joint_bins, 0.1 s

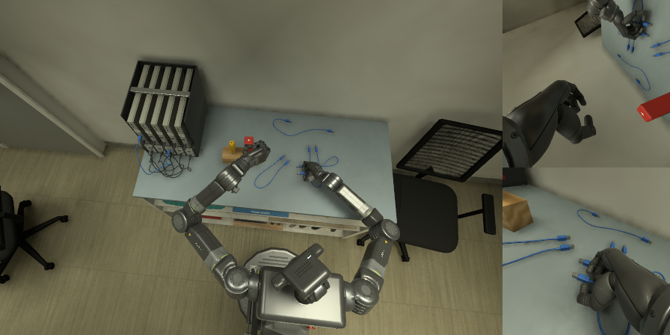R joints 71 32 -70 89 53 -51 56, 605 -46 6, -4 41 -91, 99 14 2, 11, tips 17 28 106, 18 65 107, 6 44 75, -10 40 66, -21 39 60. L joints 79 49 -32 113 67 -67 -56, 581 208 360, 92 11 -37, -12 99 0, 11, tips 18 -28 106, 18 -66 108, 6 -43 74, -10 -40 66, -21 -39 60. Torso joints 195. Base. Camera 99 184 1354, 35 3 -93, 10 -99 1

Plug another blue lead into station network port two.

127 128 128 128 128 129 128 14 128 130 128 128 126 128 128 128 128 128 128 128 128 128 128 128 128 128 128 128 128 128 46 128 130 128 128 126 128 128 128 128 128 128 128 128 128 128 128 128 128 128
